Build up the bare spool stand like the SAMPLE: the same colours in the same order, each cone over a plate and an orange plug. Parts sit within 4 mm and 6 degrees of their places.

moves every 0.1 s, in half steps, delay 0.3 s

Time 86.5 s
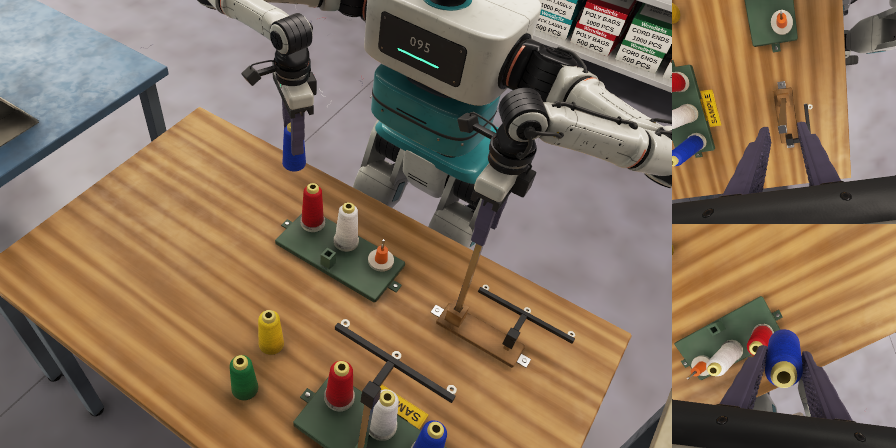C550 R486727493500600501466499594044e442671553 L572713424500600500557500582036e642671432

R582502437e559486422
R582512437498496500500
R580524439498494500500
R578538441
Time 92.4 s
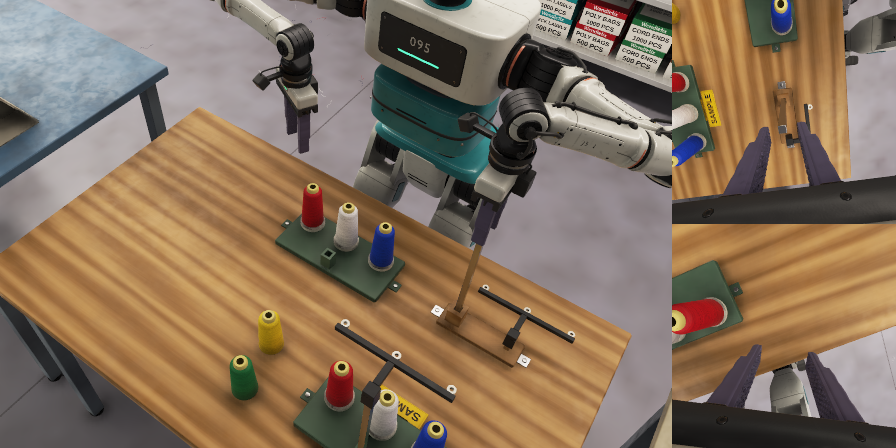C550 R484750521500600500458500591059e437681581 L572713424500600500557500582036e642671432

L500558496
L500562498
L500562500
L500558500
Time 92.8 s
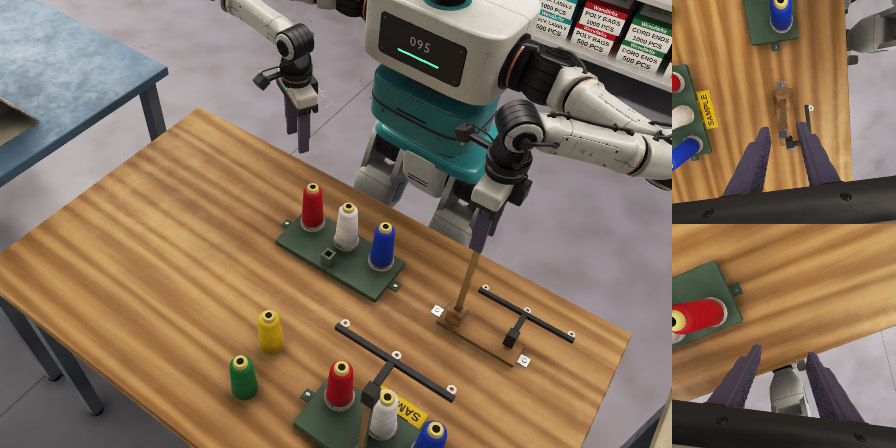C550 R484750521500600500458500591059e437681580 L571719423501600501557499582036e642673432

L500544500
L500528500
L500512502
L500504500
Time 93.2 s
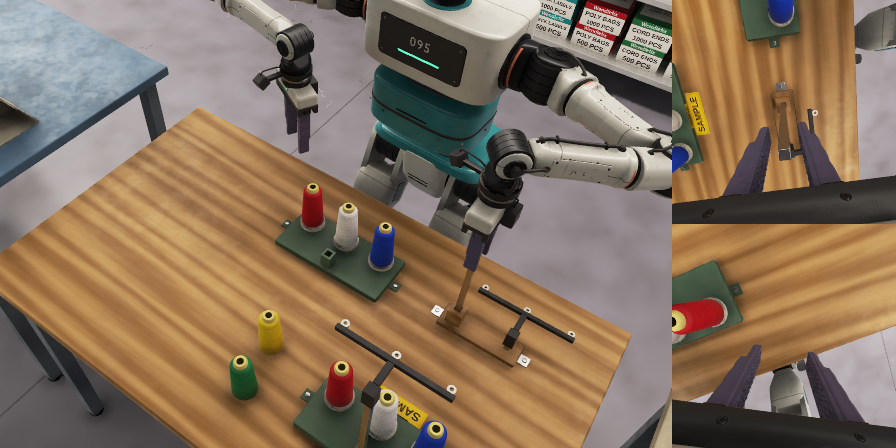C550 R484750521500600500458500591059e437681580 L572732423501600501557499582036e644678433

hold
L500500500500500500464
hold
hold
hold
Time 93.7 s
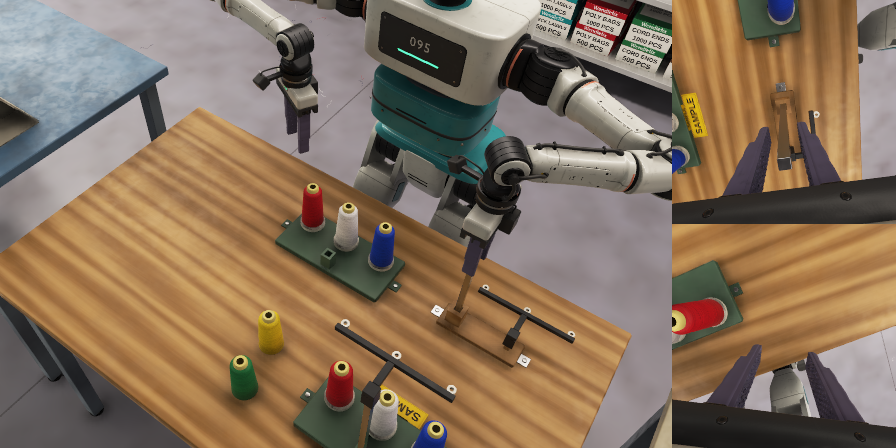C550 R484750521500600500458500591059e437681580 L571735423501600501557499582036e645679433

hold
hold
hold
hold
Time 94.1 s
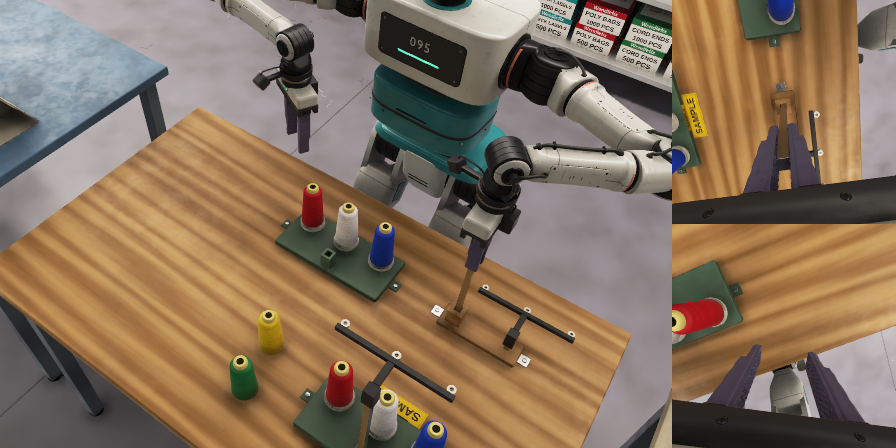C550 R484750521500600500458500591059e437681580 L571735423501600500557499582012e645679433

L500470500
L498440500
L490432506
L476438512e470470490
L448450526e450468484
R500502500 L424462540e428466480
